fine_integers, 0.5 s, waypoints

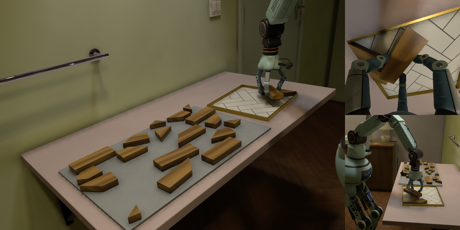R 535 -113 57, -1 0 -100, 32 95 0, 55, tips 0 -40 147, 29 17 147, -28 17 147. Base. Camera -378 674 478, 86 -32 -40, -39 -92 -9
53528,-11334,5664,-5156,-30917,7,5515,0,-3980,14676,2903,1750,14659,-2849,1672,14654,0,0,0

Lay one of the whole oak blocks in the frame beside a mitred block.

53741,-11603,4896,-4909,-31092,87,4021,0,-3030,14477,2405,944,14458,-2649,1071,14554,1,0,0
